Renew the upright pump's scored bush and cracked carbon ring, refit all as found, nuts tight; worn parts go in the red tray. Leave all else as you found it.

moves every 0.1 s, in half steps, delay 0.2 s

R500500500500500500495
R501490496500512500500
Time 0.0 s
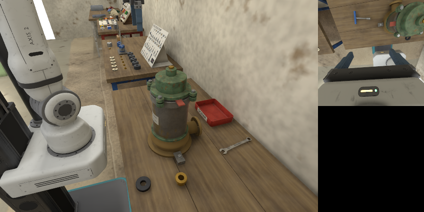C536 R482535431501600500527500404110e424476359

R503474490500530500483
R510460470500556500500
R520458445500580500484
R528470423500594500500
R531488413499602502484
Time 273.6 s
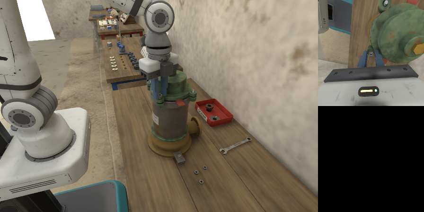C536 R504575365500600500572500569022e421477354

hold
hold
hold
R500500500500508500500
R500500500500550500500
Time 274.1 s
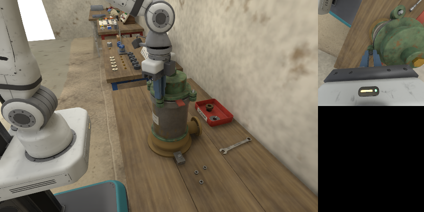C536 R505575365500600500556500583012e421477355

R500500500500596500500
R500500500500620500500
R500500500499624502500
R498500499499624502500
R498500499500624500500
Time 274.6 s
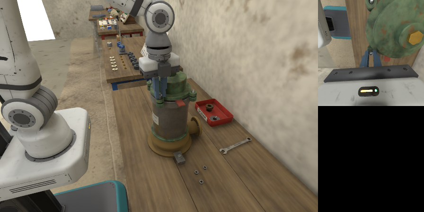C536 R505575365500600500596500530012e421477354

R498500499500624500500
R498500499500624503500
R498500499500624503500
R498500499500624503500
R498500499499624502500
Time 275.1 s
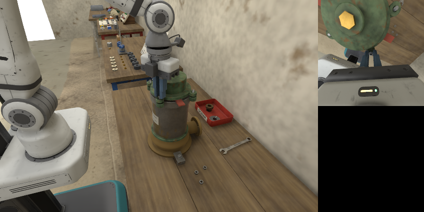C536 R505575365500600500568500427012e421477355

R498500499499624502500
R498500499499624502500
R498500499500624500500
R498500499502624501500
R497500500502624501500
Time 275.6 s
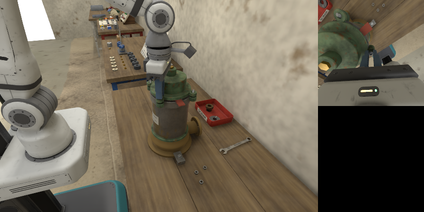C536 R505575365500600500464500407012e421477355

R497500500500626503500
R499500502499626502500
R499500502499624502500
R499500502500624500500
R500500500502624501500
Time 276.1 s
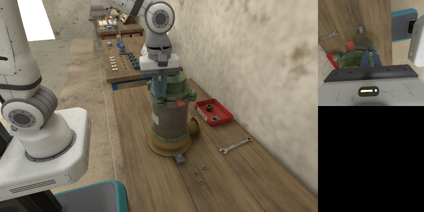C536 R505575365500600500400500492012e421477355

R500500500502624501500
R500500500499624502500
R500500500499616502510
R500500500500574500500
R500500500500530500500
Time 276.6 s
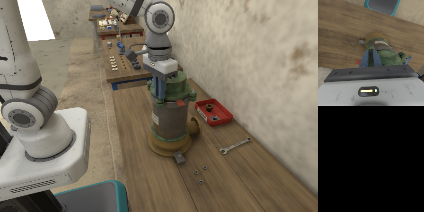C536 R505576365500600500449500586012e421477354

hold
hold
hold
R500498500500450500500
R500498500500402500500
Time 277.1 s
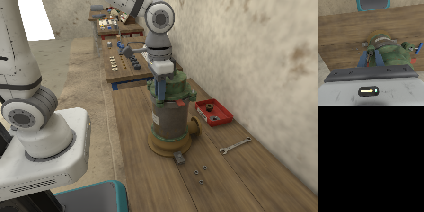C536 R505576365500600500470500595022e421477355

R500500500501380498500
R500500500501380498500
R500500500500380500500
R500498500500378500500
R500500500500378500500
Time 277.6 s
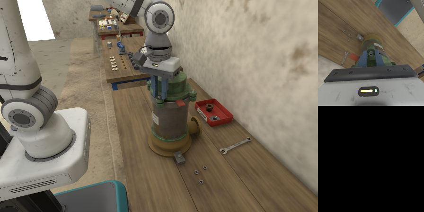C536 R505575365500600500407500538022e421477354

R498500499501378498500
R500500500501378498500
R500498500500380500500
R500500500500380500500
R500500500500378500500
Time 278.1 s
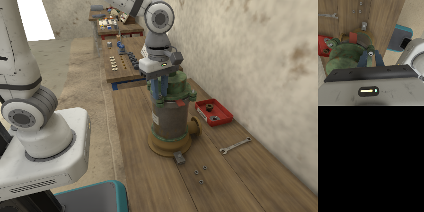C536 R505575365500600500424500435022e421477354

R500500500500378500500
R500500500501378498500
R500500500501380498500
R498498499500380500500
R500498500500378500500
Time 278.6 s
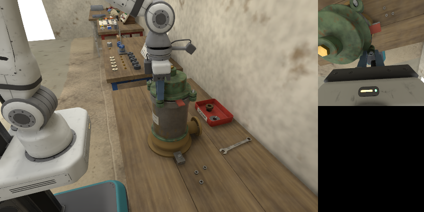C536 R505576365500600500524500403022e421477355

R500500500501378498500
R500500500501378498500
R500500500498378499500
R500500500498378499500
R500500500501380498500
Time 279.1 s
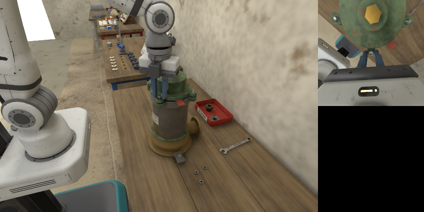C536 R505575365500600500597500476022e421477354

R500500500501380498500
R500500500500388500478
R500500500500426500500
hold
hold
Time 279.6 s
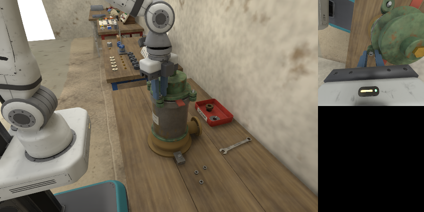C536 R505575365500600500570500571019e421477355

hold
hold
R500498500500508500500
R500498500500548500500
R500498500500592500500
R500498500500616500500
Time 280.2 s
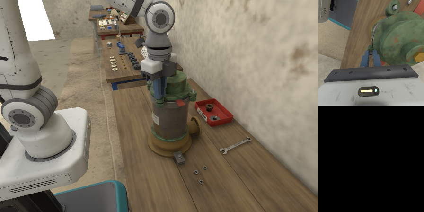C536 R505575365500600500568500574012e421477355

R500498500499622502500
R498500499499622502500
R498500499499622502500
R498500499500622500500
R498500499499622502500
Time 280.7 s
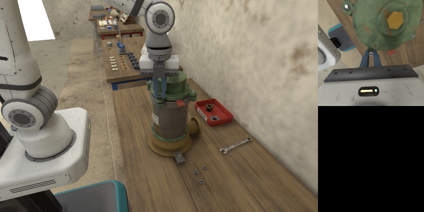C536 R505576365500600500599500486012e421477355

R498500499500622503500
R498500499500622503500
R498500499500622500500
R498500499499620502500
R498500499499620502500
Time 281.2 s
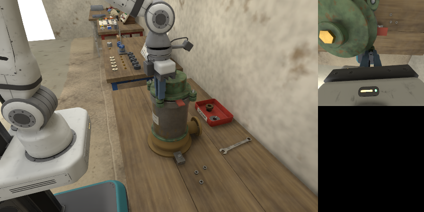C536 R505576365500600500532500405012e421477355

R498500499499622502500
R498500499500622500500
R498500499500622500500
R500500500500622503500
R500500500500622503500
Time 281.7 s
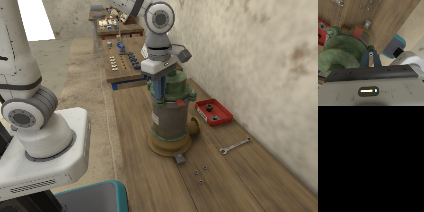C536 R505576365500600500431500428012e421477355

R500500500500622500500
R500500500500622500500
R500500500499622502500
R500500500499622502500
R500500500500622500500
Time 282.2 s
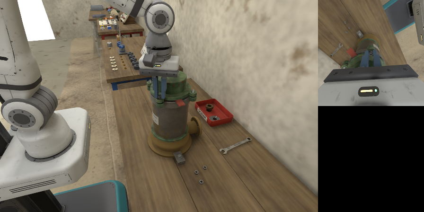C536 R505576365500600500404500529012e421477354

R500500500500614500510
R500500500500572500500
R500500500500528500500
hold
hold
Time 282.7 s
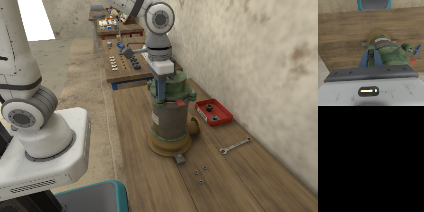C536 R505576365500600500469500595021e421477355

hold
R500498500500450500500
R500498500500402500500
R500500500500378500500
R500500500500378500500
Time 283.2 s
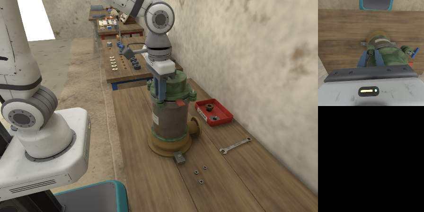C536 R505576365500600500450500587022e421477355

R500500500501378498500
R500498500501378498500
R498498499500376500500
R500500500500376500500
R500500500500376500500
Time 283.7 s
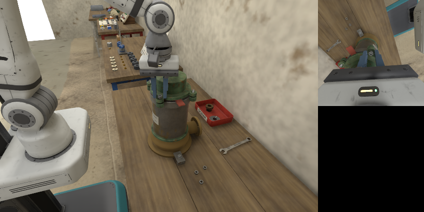C536 R505576365500600500400500495022e421477354

R500500500501378498500
R500500500501378498500
R500500500500378500500
R500500500500376500500
R500500500500376500500
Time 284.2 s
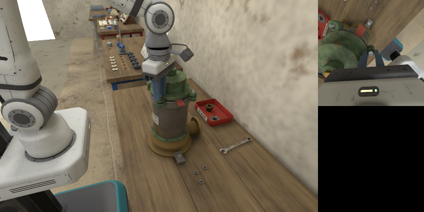C536 R505576365500600500460500408022e421477354

R498500499501378498500
R500498500501378498500
R500498500500378500500
R500500500498376499500
R500500500501376498500
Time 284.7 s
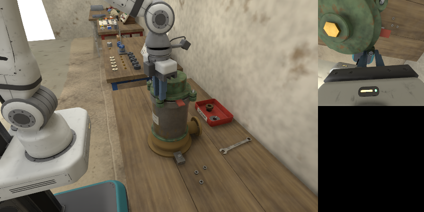C536 R505575365500600501564500424022e421477354

R500500500501378498500
R500500500501378498500
R500500500498376499500
R500498500498376499500
R500498500500386500478
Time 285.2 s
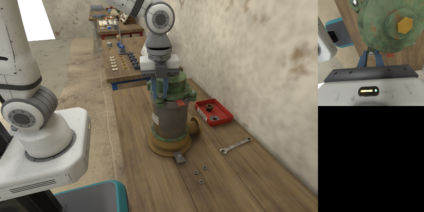C536 R505576365500600500597500524022e421477354

R500500500500428500500
R500500500500472500500
hold
R500500500
hold
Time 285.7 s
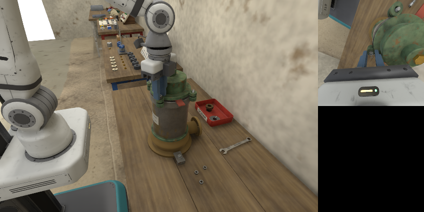C536 R505575365500600500562500578022e421477355

hold
hold
R500500500500508500500
R500500500500548500500
R500500500500594500500
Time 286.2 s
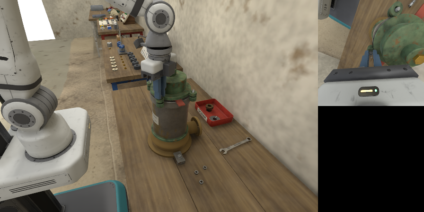C536 R505575365500600500563500578012e421477355

R500500500500618500500
R500500500500622500500
R498500499500622500500
R498500499500622500500
R498500499500624503500
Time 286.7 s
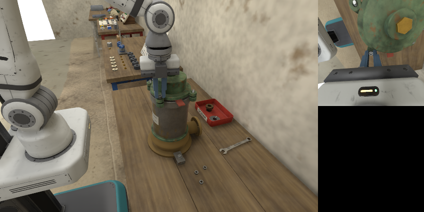C536 R505576365500600500600500501012e421477355

R498500499500624503500
R498500499499622502500
R498500499499622502500
R498500499500622503500
R498500499502624501500
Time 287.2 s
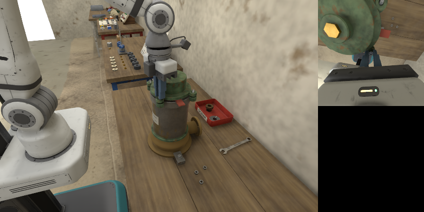C536 R505576365500600500546500411012e421477355

R498500499499624502500
R498500499499622502500
R498500499500622500500
R498500499500624500500
R497500500502624501500
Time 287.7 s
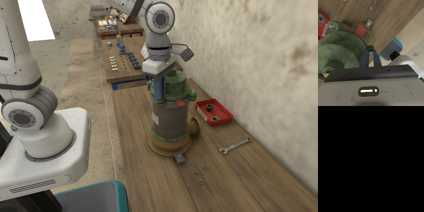C536 R505576365500600500441500419012e421477355

R499500502502622501500
R499500502499622502500
R500500500499622502500
R500500500502624501500
R500500500500624500500
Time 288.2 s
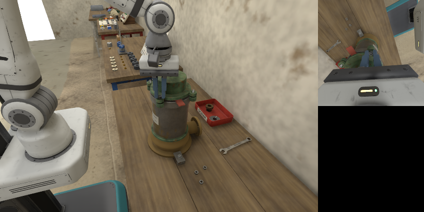C536 R505576365500600499401500517012e421477355

R500500500500622500500
R500500500499614502510
R500500500500574500500
R500500500500530500500
hold
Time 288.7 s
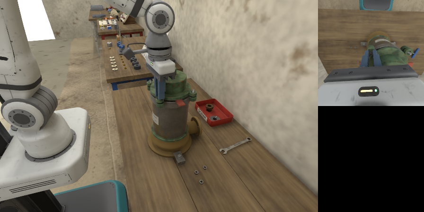C536 R505576365500600500466500594013e421477355

hold
hold
R500500500500450500500
R500500500500402500500
R500500500500380500500
R500500500501378498500
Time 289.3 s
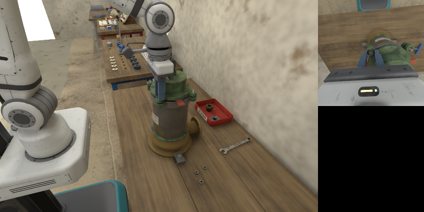C536 R505576365500600500460500592022e421477355

R500500500501378498500
R498500499500378500500
R500500500500378500500
R500500500500378500500
R500500500501378498500
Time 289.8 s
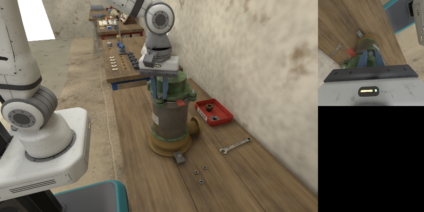C536 R505576365500600500400500507022e421477355

R500500500501378498500
R500500500500380500500
R500500500500380500500
R500500500500378500500
R500498500500378500500
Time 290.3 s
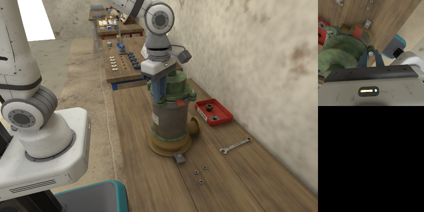C536 R505576365500600500449500414022e421477355

R500498500500378500500
R500500500501378498500
R498500499501378498500
R498500499501378498500
R500500500500378500500
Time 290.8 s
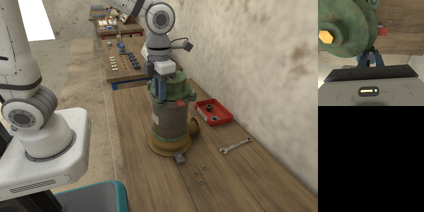C536 R505576365500600500553500415022e422477355

R500500500498378499500
R500500500500378497500
R500498500501380498500
R500500500500380500500
R500500500500386500478
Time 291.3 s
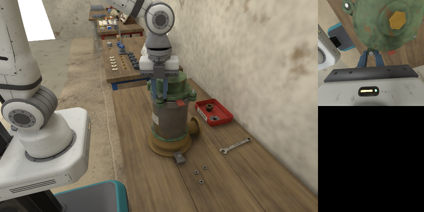C536 R505576365500600500600500509022e421477355

R500500500500426500500
hold
R500500500500496500500
hold
hold
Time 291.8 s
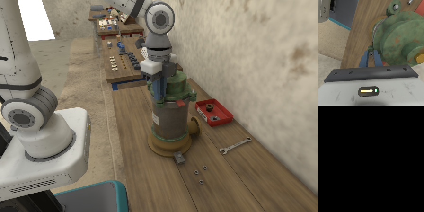C536 R505576365500600500566500575013e422477355

R500500500500508500500
R500500500500548500500
R500500500500594500500
R500500500500618500500
R500500500500620500500
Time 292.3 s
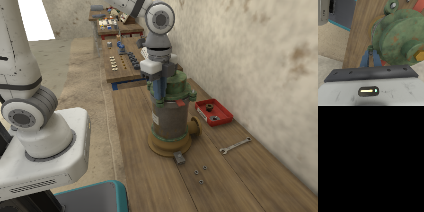C536 R505576365500600500575500566012e422477355

R500500500499620502500
R500500500499622502500
R500500500499622502500
R500500500502622501500
R500500500502622501500
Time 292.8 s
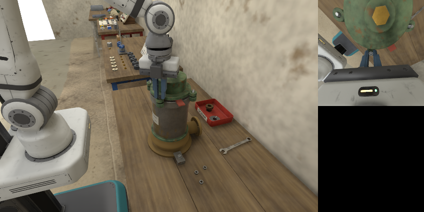C536 R505576365500600500594500465012e422477355

R500500500500622500500
R500500500499622502500
R500500500499622502500
R500500500500622500500
R500500500500622500500
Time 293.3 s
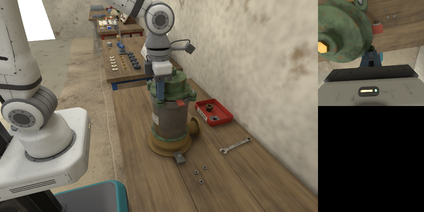C536 R505576365500600500511500401012e422477355

R500500500500622500500
R500500500502622501500
R500500500502620501500
R500500500499620502500
R500500500499622502500
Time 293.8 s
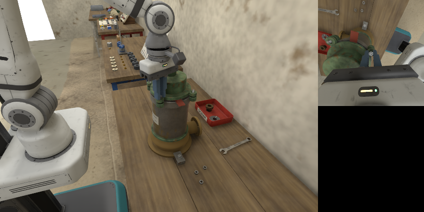C536 R505576365500600500416500445012e422477355

R500500500500622500500
R500500500500622500500
R500500500500622500500
R500500500500622500500
R500500500499614502510
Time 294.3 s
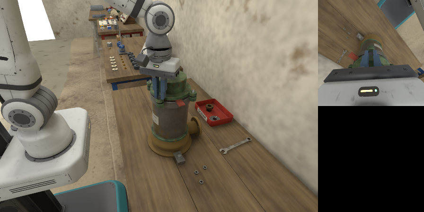C536 R505576365500600500413500549012e422477355

R500500500499574502500
hold
hold
hold
hold
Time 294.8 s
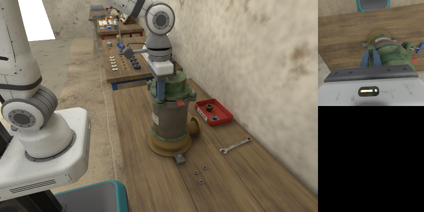C536 R505576365500600500471500596012e422477355

hold
hold
hold
hold
R498500499501452498500
R498500499501404498500
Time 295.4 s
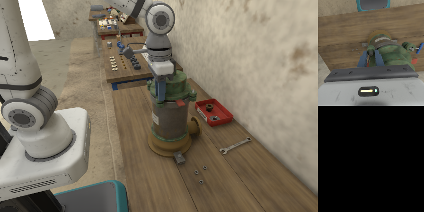C536 R505576365500600499471500596022e422477355

R498498499500382500500
R500500500500380500500
R500500500500378500500
R500500500500378500500
R500500500500380500500
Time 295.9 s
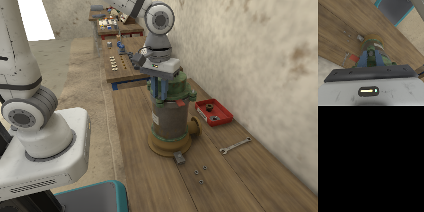C536 R505576365500600500408500539022e421477355

R500500500500380500500
R500500500501380498500
R500498500503378500500
R500500500500378500500
R500500500500380500500
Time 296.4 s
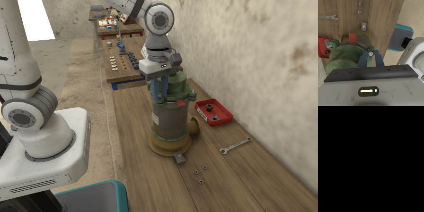C536 R505576365501600500423501437022e421477355

R499500502500380500500
R498498499500380500500
R500500500501378498500
R500500500501378498500
R500500500500380500500
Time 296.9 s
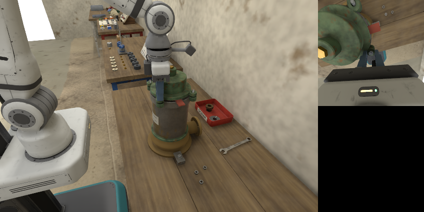C536 R504576365500600500520500402022e422477355

R500500500498380499500
R500500500501378498500
R500498500501378498500
R500498500501380498500
R500500500500380500500
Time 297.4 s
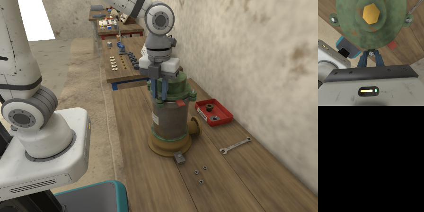C536 R504576365500600500596500473022e422477355

R500500500500380500500
R500500500501386498478
R500500500501428498500
R498500499498472499500
hold
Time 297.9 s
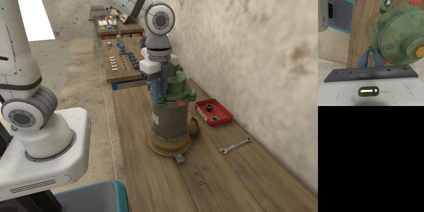C536 R504576365500600500572500569014e422477355

R498500499500508500500
R498500499500548500500
R498500499500590500500
R498500499500612500500
R498500499499618502500
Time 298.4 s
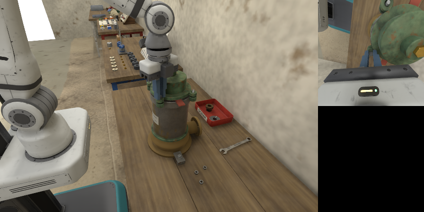C536 R505576365500600500583500556012e421477355

R498500499500618503500
R498500499500618503500
R498500499500618503500
R498500499499618502500
R498500499499618502500
